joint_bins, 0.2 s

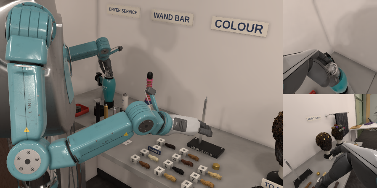R joints -5 21 9 119 36 -48 54, 478 -265 1037, 48 69 -55, 83 -55 4, 96, tips 15 -12 123, 21 106 124, 4 106 125. L joints -3 38 9 110 -1 -99 109, 370 546 967, 34 9 -94, 27 -96 1, 43, tips 15 -17 124, 22 -75 126, 4 -75 126. Torso joints 428. Base. Camera 98 -969 1447, 28 89 -36, 96 -28 5

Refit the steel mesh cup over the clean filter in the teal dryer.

128 128 128 128 128 128 128 255 128 128 128 128 128 128 128 128 128 128 130 131 136 131 119 124 134 128 132 128 128 124 128 128 124 128 128 128 128 128
